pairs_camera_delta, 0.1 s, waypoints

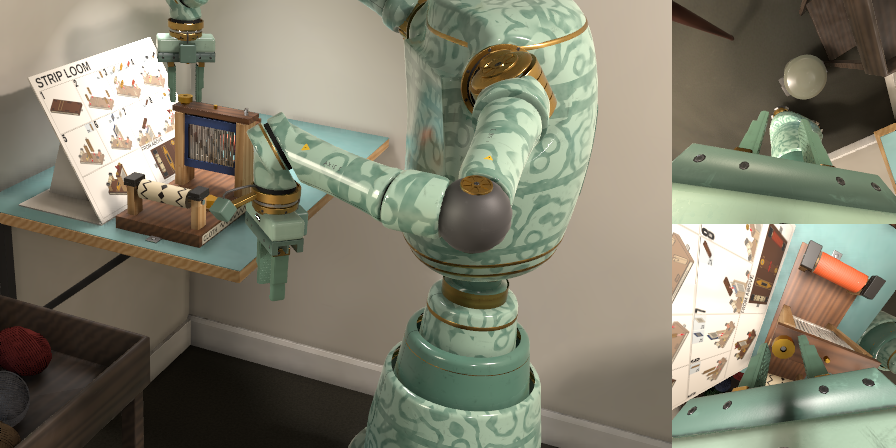R -302 -258 1845, -7 91 41, 97 -4 25, 40. L -94 85 1319, -8 91 41, -40 -40 82, 43. Base. Camera 741, 7 -91 -40

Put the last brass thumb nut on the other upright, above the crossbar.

R: position x=+32 y=-46 z=+34 rotation rx=-0.7 ry=+9.4 rz=+4.4 grip=+3 | L: position x=+0 y=+0 z=+0 rotation rx=-0.1 ry=+0.9 rz=-0.1 | base forward=+0 left=+0 turn_left=+0.0
